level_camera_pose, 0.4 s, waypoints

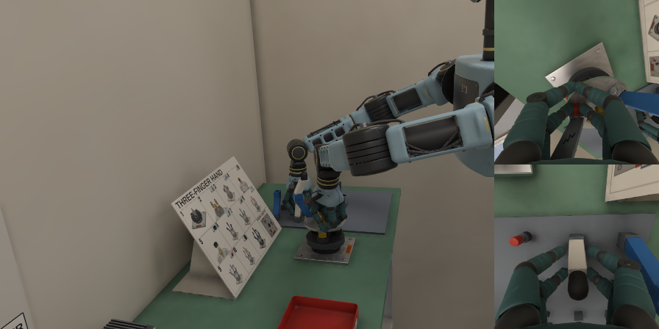R 125 633 1455, -2 100 0, -93 -2 38, 29, tips 19 -23 131, 19 23 131, -19 20 130, -19 -20 130. L 177 559 1165, -2 98 19, -62 -16 77, 0, tips 19 3 130, 19 -7 131, -19 -11 131, -19 11 131. Base. Camera 674, -3 29 96, 100 10 0
R531658614498600500407498538029t500500500i500500500m500500500r500500500 L544640541498598519438484577000t500500500i500500500m500500500r500500500 B500500500

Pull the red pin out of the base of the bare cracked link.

R531655614498600500407498538029i500499500m500502501r500498501 L540640538498598519438484577000t500489494i500518490m500520490r500481490
